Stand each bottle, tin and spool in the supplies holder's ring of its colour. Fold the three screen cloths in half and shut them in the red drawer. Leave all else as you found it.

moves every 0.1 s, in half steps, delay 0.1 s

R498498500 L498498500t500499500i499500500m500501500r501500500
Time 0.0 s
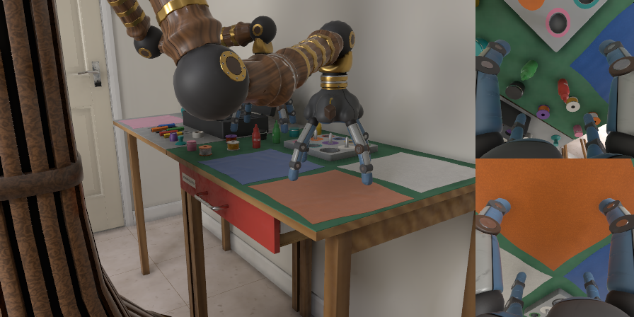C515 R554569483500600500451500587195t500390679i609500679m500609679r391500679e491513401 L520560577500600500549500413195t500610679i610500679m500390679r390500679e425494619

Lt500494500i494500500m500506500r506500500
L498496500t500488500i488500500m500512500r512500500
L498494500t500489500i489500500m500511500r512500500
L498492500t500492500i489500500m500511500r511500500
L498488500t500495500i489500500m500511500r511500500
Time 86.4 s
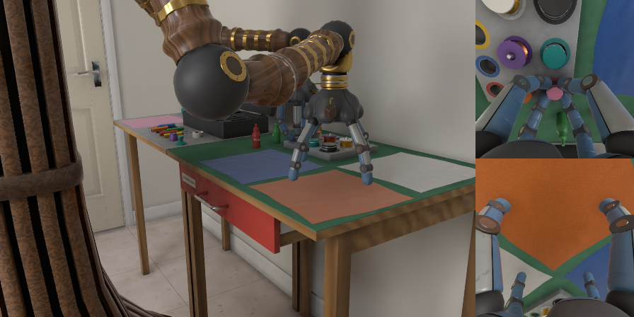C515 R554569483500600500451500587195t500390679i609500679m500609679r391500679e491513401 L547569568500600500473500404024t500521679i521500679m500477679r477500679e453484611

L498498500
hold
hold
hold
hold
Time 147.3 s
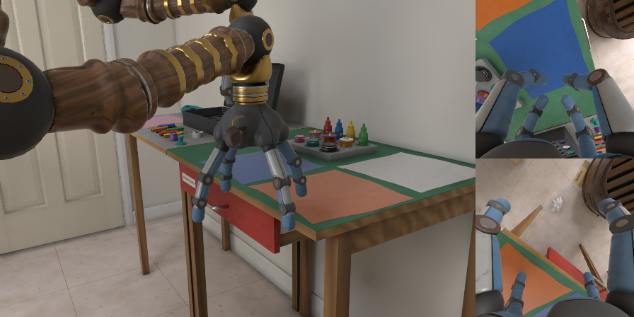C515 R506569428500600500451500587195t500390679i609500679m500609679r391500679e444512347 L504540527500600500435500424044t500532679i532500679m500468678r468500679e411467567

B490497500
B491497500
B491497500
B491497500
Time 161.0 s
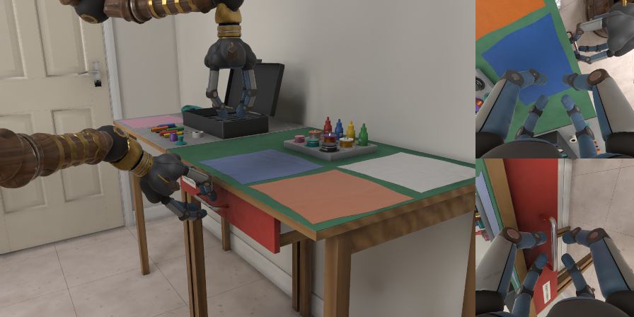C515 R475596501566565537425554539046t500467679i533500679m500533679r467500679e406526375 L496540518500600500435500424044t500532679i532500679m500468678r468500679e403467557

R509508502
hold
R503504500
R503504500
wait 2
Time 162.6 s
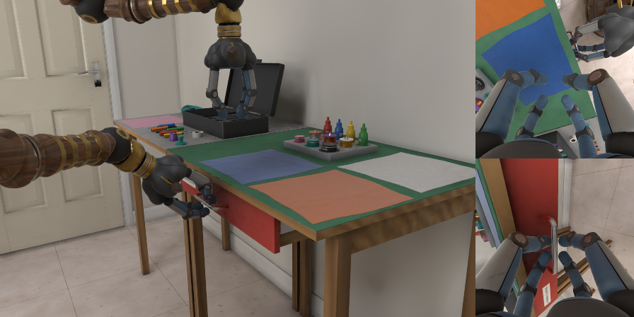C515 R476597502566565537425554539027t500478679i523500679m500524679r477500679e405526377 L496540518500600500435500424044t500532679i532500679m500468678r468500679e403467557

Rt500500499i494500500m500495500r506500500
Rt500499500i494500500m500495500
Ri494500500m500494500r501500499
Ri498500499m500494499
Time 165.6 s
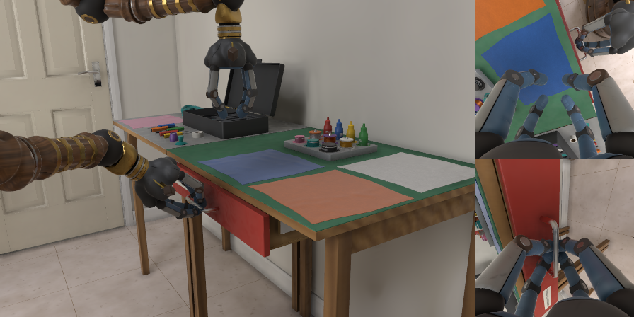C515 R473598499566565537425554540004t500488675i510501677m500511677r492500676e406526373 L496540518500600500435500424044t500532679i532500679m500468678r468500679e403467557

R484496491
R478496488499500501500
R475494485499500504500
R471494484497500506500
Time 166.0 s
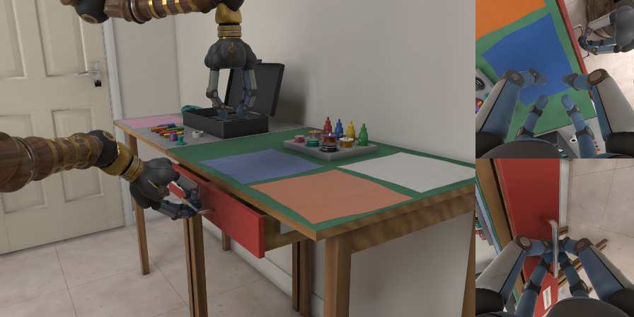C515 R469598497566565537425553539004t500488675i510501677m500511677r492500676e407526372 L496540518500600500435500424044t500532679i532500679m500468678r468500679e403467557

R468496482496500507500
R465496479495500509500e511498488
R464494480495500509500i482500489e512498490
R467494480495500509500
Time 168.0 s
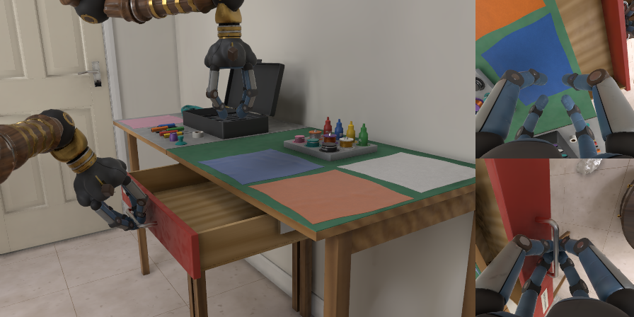C515 R437598479546585526413537532003t500488675i511500678m501511677r492500676e412524358 L496540518500600500435500424044t500532679i532500679m500468678r468500679e403467557

hold
R497494500m499480486
R491494498500500503500
R488494495
R488494495499500504500i481500487
R490492496
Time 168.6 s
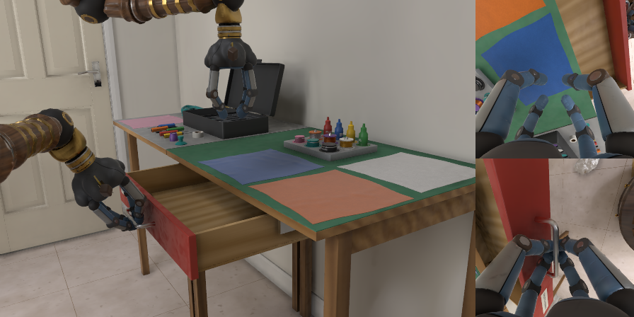C515 R436598479545586525413537532003t500488675i511500678m501510677r492500676e412524357 L496540518499600500435500424044t500532679i532500679m500468678r468500679e403467557

R490492496
R490492496499500504500e503500508
R488492495
R488492495497500503500m500483489
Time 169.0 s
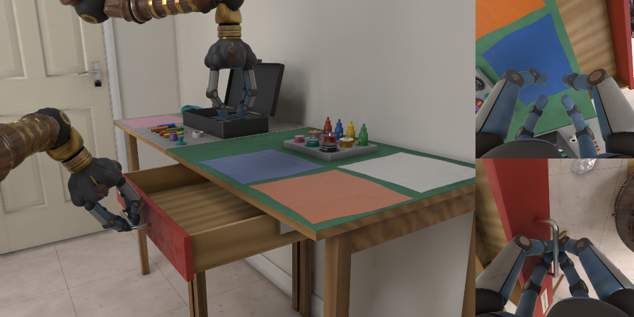C515 R434598477543587524412535532003t500488675i510500677m500510677r492500676e413524357 L496540518500600500435500424044t500532679i532500679m500468678r468500679e403467557

R488492495
R490492496499500504500
R490492496
R490492496500500503500
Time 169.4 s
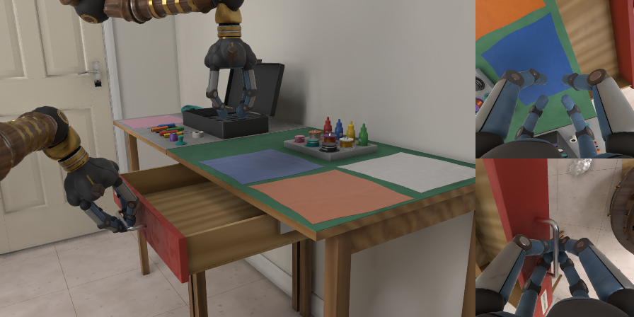C515 R432598476542588523411534531003t500488675i510500677m500510677r492500676e413523356 L496540518500600500435500424044t500532679i532500679m500468678r468500679e403467557

R488492495500500503500
R488492495
R488492495499500501500
R488492495497500503500
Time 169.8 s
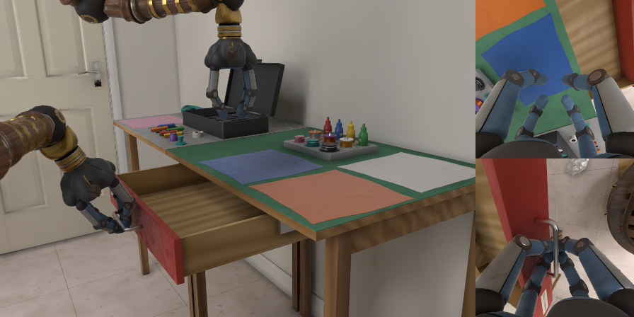C515 R430598475541588523411533531003t500488675i511500677m501511677r492500676e414523356 L496540518500600500435500424044t500532679i532500679m500468678r468500679e403467557

R487492496i481500488
R488492495500500503500
R488492495
R488492495500500503500
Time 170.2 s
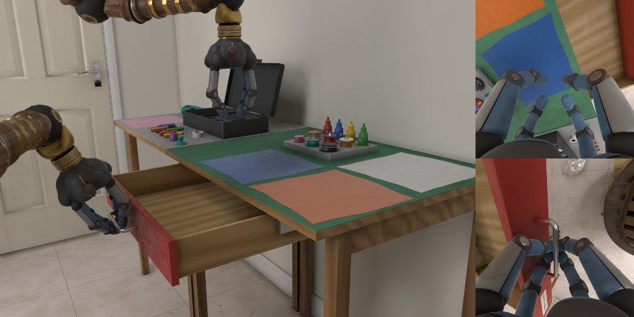C515 R427598474540589522411532531003t500488675i511500677m501510677r492500676e414523355 L496540518500600500435500424044t500532679i532500679m500468678r468500679e403467557

R490490496
R490490496m499483488
R488492495499500501500
R487490496
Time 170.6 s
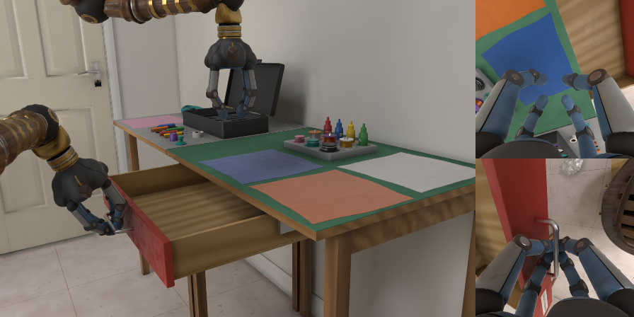C515 R425598473539590522410531531003t500488675i511500678m501511677r492500676e414523354 L496540518500600500435500424044t500532679i532500679m500468678r468500679e403467557

R487490496500500503500
R488490495500500503500
R490490496500500503500
R489490498500500503500
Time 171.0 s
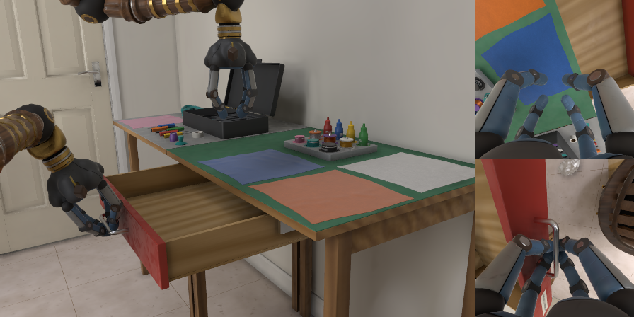C515 R423598471538590521410531531003t500488675i511500678m501511677r492500676e414523354 L496540518500600500435500424044t500532679i532500679m500468678r468500679e403467557

R487490496
R487490496500500503500
R487490496499500504500
R487490496
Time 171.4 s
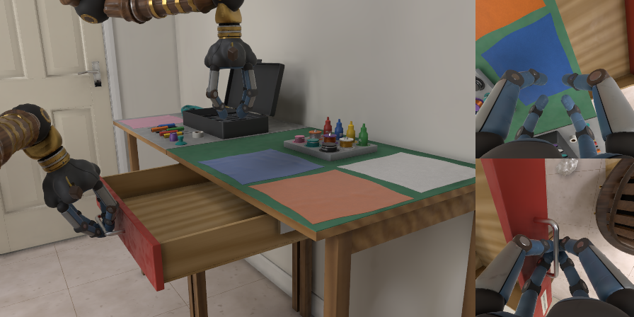C515 R421598470537591520410530531003t500488675i511500678m501511677r492500676e414523353 L496540518500600500435500424044t500532679i532500679m500468678r468500679e403467557

R487490496
R487490496499500501500
R489490498
R489490498500500503500
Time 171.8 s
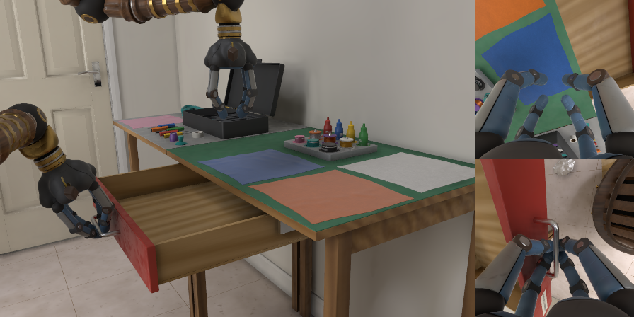C515 R419598469536591520409529531003t500488675i511500678m501511677r492500676e414523353 L496540518500600500435500424044t500532679i532500679m500468678r468500679e403467557

R487490496
R490490496500500503500
R494490500
hold
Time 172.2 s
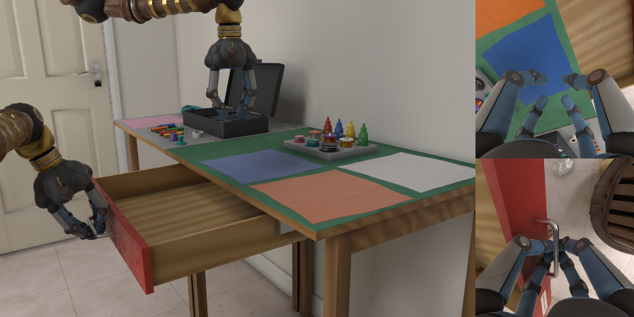C515 R417598468535592519409528530003t500488675i511500678m501511677r492500676e414522352 L496540518500600500435500424044t500532679i532500679m500468678r468500679e403467557

hold
R501502499500500500500
hold
hold
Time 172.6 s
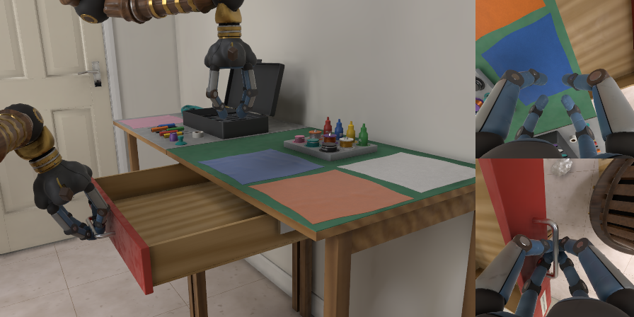C515 R417599467535592519409528530002t500488675i509499677m499509676r492500676e414522352 L496540518500600500435500424044t500532679i532500679m500468678r468500679e403467557

Rm501484490
R503502500
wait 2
Ri483502489m502485490r515498490
R501498499t500502498i493502493m502494494r505498494
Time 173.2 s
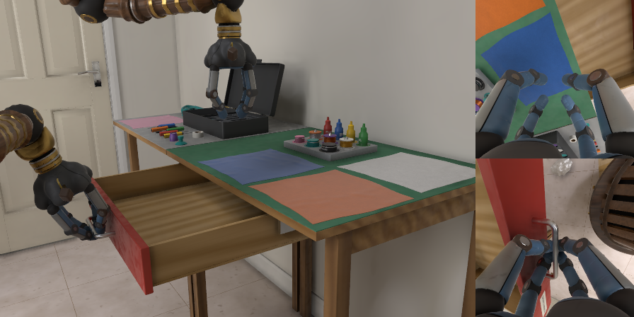C515 R417599468535592519409528530002t500488675i509499677m499509676r492501676e414523352 L496540518500600500435500424044t500532679i532500679m500468678r468500679e403467557

R500490500t500496501i503502499m503504500r495498500
R499484501t500490503i511502502m503512503r487497503
R499486501501500501500t500484504i516501503m502517503r482498504
R500496500i515500502m499516502r484499503
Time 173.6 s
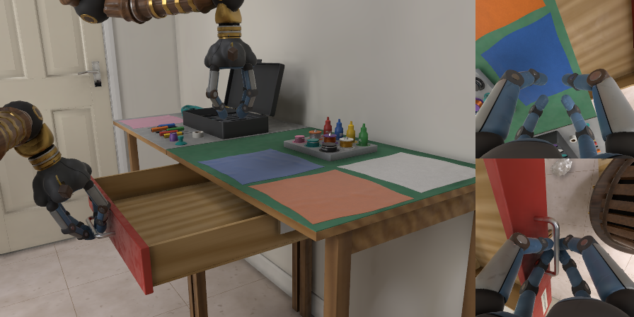C515 R416597468535592519409528530018t500480677i518502678m503518678r484498677e414523352 L496540518500600500435500424044t500532679i532500679m500468678r468500679e403467557

Rt500495501i512499500m498511501r491500501
Ri503499500m499503500r492500501
Ri499499500m499498500r493501502
R503502500t500501500i497500500
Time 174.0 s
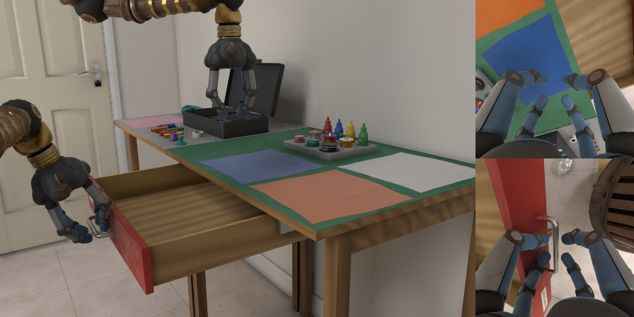C515 R416597468535592520409528530039t500472679i530501679m501530679r476499677e414522352 L496540518500600500435500424044t500532679i532500679m500468678r468500679e403467557

Rr494501503
hold
R504502498t500501500i499500500m499498500r496500502
Rm499499500
R501502499r498499501
Rr498498501
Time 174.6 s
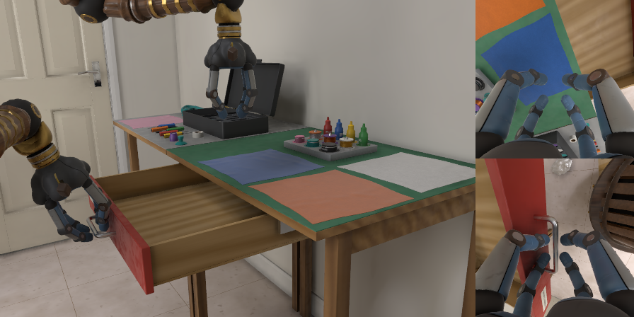C515 R416596468535592520409528530034t500473679i527501679m500527679r472502679e414522352 L496540518500600500435500424044t500532679i532500679m500468678r468500679e403467557

Rr499498501
hold
Rr500498500
hold
R503500500r501498499
R501496499
R498490496
R495482493r500499500
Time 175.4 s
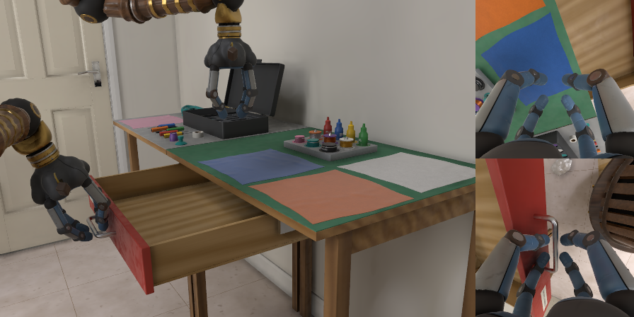C515 R415596468535592519409528530034t500474679i527501679m500527679r472500679e414522352 L496540518500600500435500424044t500532679i532500679m500468678r468500679e403467557

R493474493r501501500
R488464492
R488456489
R497448486
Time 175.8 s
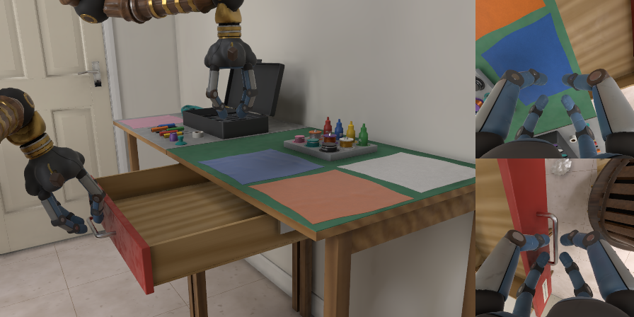C515 R413590466534592520409528531034t500473679i527501679m500527679r473500679e415522351 L496540518500600500435500424044t500532679i532500679m500468678r468500679e403467557

R506444484499500501500
R518444481496496502500e510498495
R527446479494490503500
R533448479492482506500
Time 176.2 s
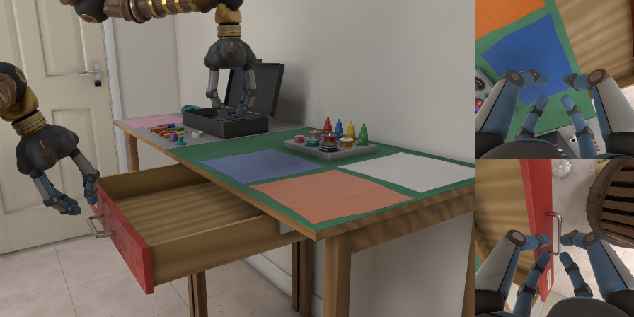C515 R413579463534592520409527530034t500474679i527501679m500527679r473500679e416521348 L496540518500600500435500424044t500532679i532500679m500468678r468500679e403467557

R539450479490478507500
R544454475488476508500
R548458474488476508500
R551462474490476507500
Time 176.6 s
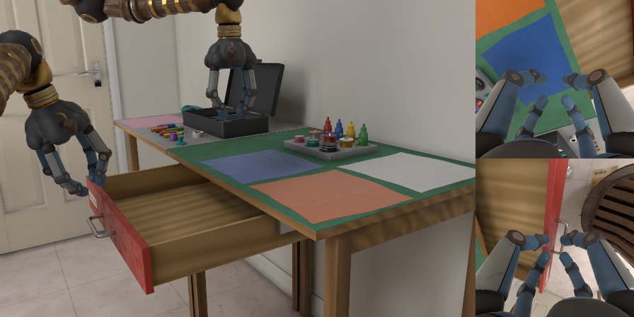C515 R421565457526595518404524512034t500474679i527501679m500527679r473500679e419519343 L496540518500600500435500424044t500532679i532500679m500468678r468500679e403467557

R554466474490476507500
R554470474488476508500e510500507
R557472474488476508500
R557472474489476509500
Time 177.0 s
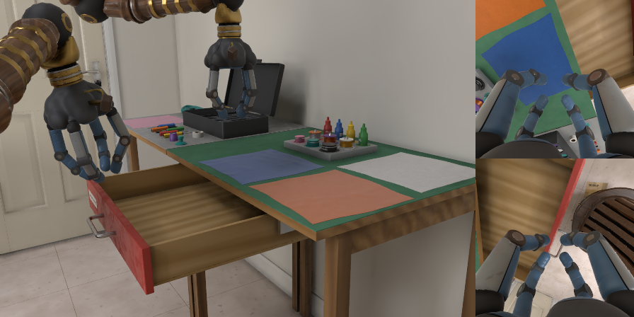C515 R430558452518597515402519494034t500474679i527501679m500527679r473500679e421518341 L496540518500600500435500424044t500532679i532500679m500468678r468500679e403467557

R557472474490476507500
R557474474489476506500
R554476474489478506500e508508529
R544480478492484506500e526500522
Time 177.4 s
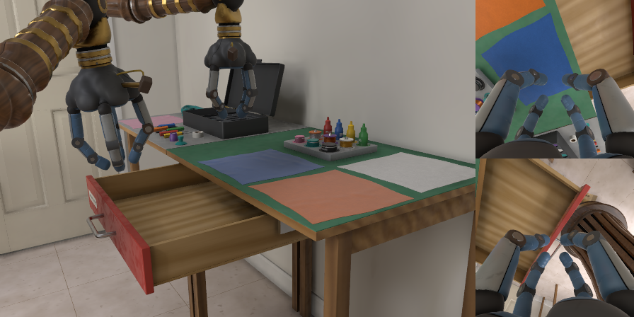C515 R442551446509599510404511474034t500474679i527501679m500527679r473500679e422518342 L496540518500600500435500424044t500532679i532500679m500468678r468500679e403467557

R535486483493488505500e560484506
R531490487494488503500e578474498
R532488486494486503500e579470497
R539484481493484505500e585464496
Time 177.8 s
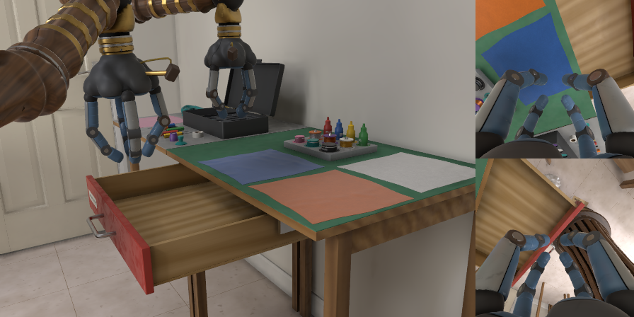C515 R450546441504600504408505462034t500474679i527501679m500527679r473500679e434515342 L496540518500600500435500424044t500532679i532500679m500468678r468500679e403467557

R540482480493486505500e576462497
R535484483496492504500e549474496
R528488487e525486499
R519492491
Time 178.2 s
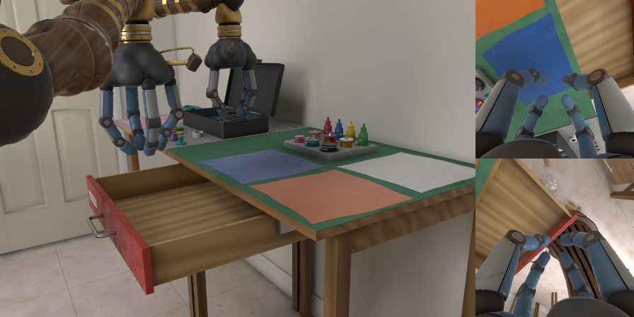C515 R458542437500600499412500452034t500474679i527501679m500527679r473500679e449507339 L496540518500600500435500424044t500532679i532500679m500468678r468500679e403467557

R512498492
R507502495
R504502498500498500500
hold
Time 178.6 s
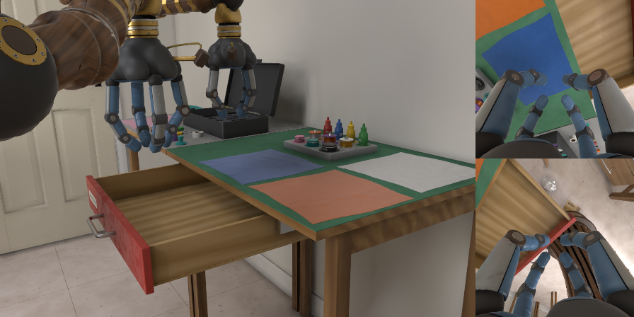C515 R460540435500600499412500452034t500474679i527501679m500527679r473500679e450506338 L496540518500600500435500424044t500532679i532500679m500468678r468500679e402467557

hold
B501499500
B503493502
B507484504
